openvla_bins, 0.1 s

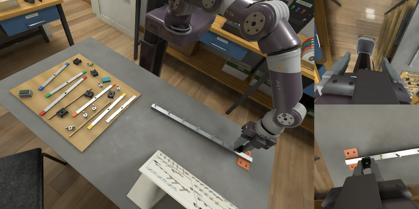R 337 170 596, -21 64 74, -87 -47 16, 25. L 457 -366 674, -16 56 81, -56 63 -54, 94. Base. Camera 593, 16 -56 -81

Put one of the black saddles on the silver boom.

128 129 130 128 128 128 0 128 128 128 128 128 128 255 128 128 128
